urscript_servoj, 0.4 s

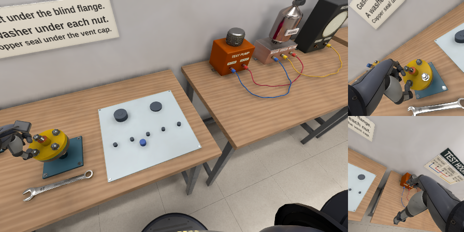R joints 132 60 -86 102 -86 97 -138, 479 -292 509, 0 0 -100, 100 0 0, 96, tips 15 -12 123, 21 106 124, 4 106 125, -13 107 122, -28 104 102. L joints 95 91 -109 132 44 -65 73, 427 389 145, 1 0 -100, -94 -34 -1, 13, tips 17 -27 107, 17 -67 108, 6 -43 74, -10 -40 66, -21 -39 59. Torso joints 749. Camera 124 -13 607, 60 -10 -79, -17 -99 0
servoj([2.2968, 1.0408, -1.5015, 1.7747, -1.5025, 1.6983, -2.4014]) # right
rq_move(0) # right
set_thumb([0.015, -0.012, 0.123]) # right
set_index([0.021, 0.106, 0.124]) # right
set_middle([0.004, 0.106, 0.125]) # right
set_ring([-0.013, 0.107, 0.122]) # right
set_little([-0.028, 0.104, 0.102]) # right
servoj([1.6603, 1.5942, -1.9050, 2.3051, 0.7746, -1.1284, 1.2744]) # left
rq_move(221) # left
set_thumb([0.017, -0.027, 0.107]) # left
set_index([0.017, -0.067, 0.108]) # left
set_middle([0.006, -0.043, 0.074]) # left
set_ring([-0.010, -0.040, 0.066]) # left
set_little([-0.021, -0.039, 0.059]) # left
set_torso([0.749])

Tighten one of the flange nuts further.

servoj([1.6288, 1.4903, -1.8932, 2.3084, 0.7339, -1.3623, 1.6248]) # left
rq_move(220) # left
